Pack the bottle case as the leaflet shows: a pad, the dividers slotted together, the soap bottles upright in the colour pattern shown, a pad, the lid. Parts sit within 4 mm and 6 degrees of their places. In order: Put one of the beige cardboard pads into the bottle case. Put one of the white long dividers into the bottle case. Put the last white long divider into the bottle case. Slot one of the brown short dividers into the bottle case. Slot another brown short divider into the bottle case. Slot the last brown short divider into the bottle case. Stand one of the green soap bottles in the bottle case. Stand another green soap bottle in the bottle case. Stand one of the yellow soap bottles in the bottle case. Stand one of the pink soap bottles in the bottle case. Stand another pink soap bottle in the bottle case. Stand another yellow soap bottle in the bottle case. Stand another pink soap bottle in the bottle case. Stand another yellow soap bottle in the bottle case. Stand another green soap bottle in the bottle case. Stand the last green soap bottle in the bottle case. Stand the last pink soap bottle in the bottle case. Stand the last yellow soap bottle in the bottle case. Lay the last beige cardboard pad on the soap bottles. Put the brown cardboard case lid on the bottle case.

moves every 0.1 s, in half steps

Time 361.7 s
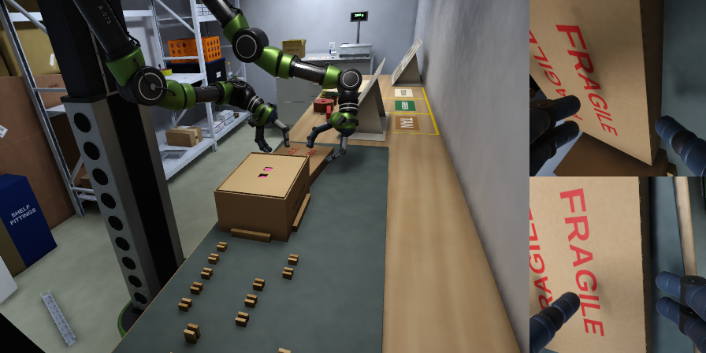C527 R504607515533593483418537543062t500460645i512539647m488539647e415538471 L538607497434574487563546437061t500540645i512462646m488461647e487524537

R511528491 L482528505
R511514491 L482512505
R511502496 L484502509
R512498505 L491498517
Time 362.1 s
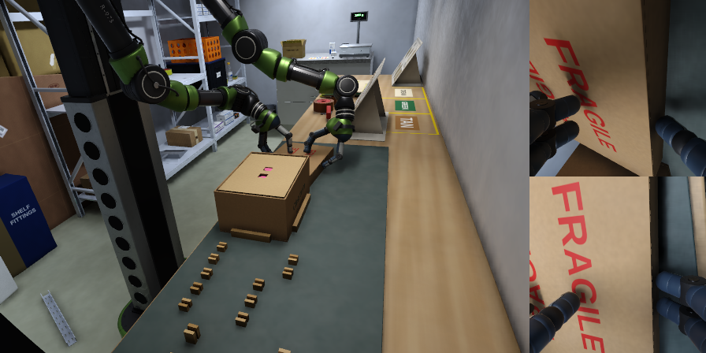C527 R506611514533593483418537543062t500460645i512539647m488539647e417538472 L536611498434574487563545437062t500540645i512462646m488461647e485525538

R517494530 L502496536
R522494554 L512494558
R526494570m500498499 L519496574
R523496572i500497499m500497499 L524498574
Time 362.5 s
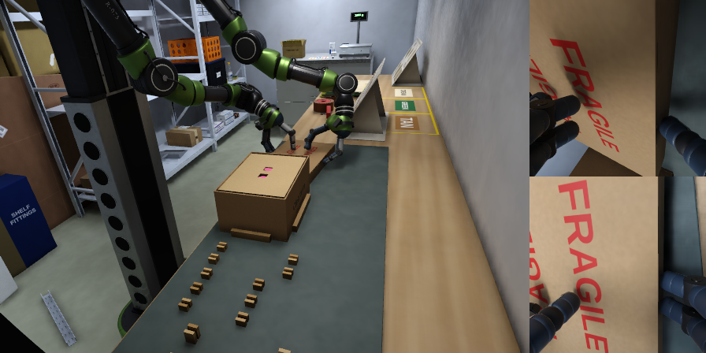C527 R510611521533593483417537543064t500460645i512542647m488542647e423534479 L538610506434574487564545437064t500543645i512462646m488461647e486526541

R508500555i500496499m500496499 L523502549t500496500
R491502533i500495499m500496500 L520502519t500495501
R486502512i500496500m500496500 L511500499
Ri500499500m500499500 Lt500499500
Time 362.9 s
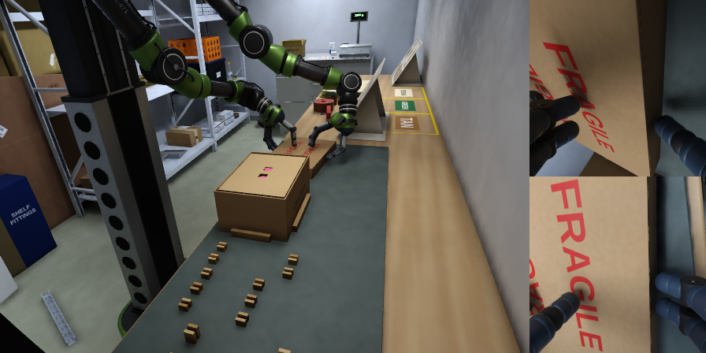C527 R511611529533593483418537543061t500460645i512538646m488538646e427530486 L542611513434574487563545437060t500539646i512462646m488461647e492522543

Ri500501500m500501500 Lt500501500
R496498500
L497498499
R497494499502502499500t500496500i500505500m500504500 Lt500504500i500496500m500497500
